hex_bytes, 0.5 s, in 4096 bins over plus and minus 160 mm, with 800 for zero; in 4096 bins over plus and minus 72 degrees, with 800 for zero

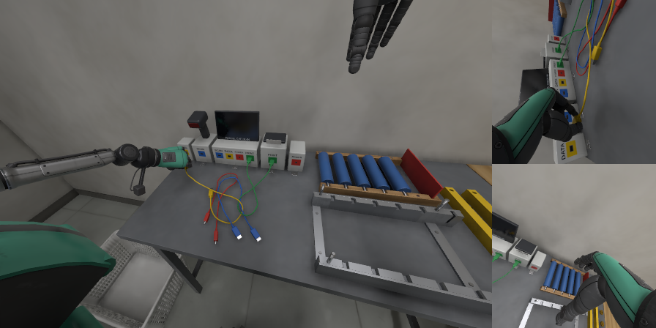R 192 54 347, 0 100 0, 44 0 90, 96, tips 15 -12 123, 21 106 124, 4 106 125, -13 107 122, -28 104 102. L -274 400 503, -10 76 65, -99 0 -16, 3, tips 16 -34 125, 16 -60 127, 6 -45 63, -10 -43 57, -22 -42 51. Base. Head 26 30. Camera 1263, -5 63 78, 100 8 0

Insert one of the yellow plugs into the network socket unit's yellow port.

8008008008008008000008008008008008008008008008008008008008008008006F5A4B93D91A7F3942FFF80080080080080080080080080080080080080880080D800800800800800
